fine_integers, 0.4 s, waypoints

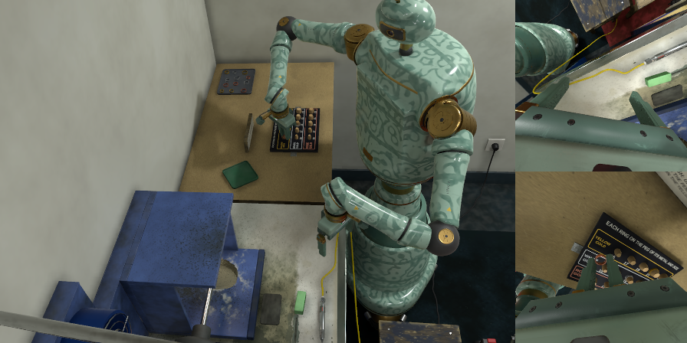R 325 -307 68, -13 -5 -99, 27 -96 1, 20. L 415 263 139, -1 0 -100, 93 37 0, 110. Base. Camera 851 1018 1358, -20 -67 -72, -92 38 -10
32470,-30712,6836,30760,4231,-2103,1988,41480,26253,13898,-17638,-25922,3,11000,0,0,0

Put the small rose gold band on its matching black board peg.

23071,-32594,6616,30812,4017,-2252,0,41473,26265,13901,-17636,-25919,-14,11000,-3,26,-2
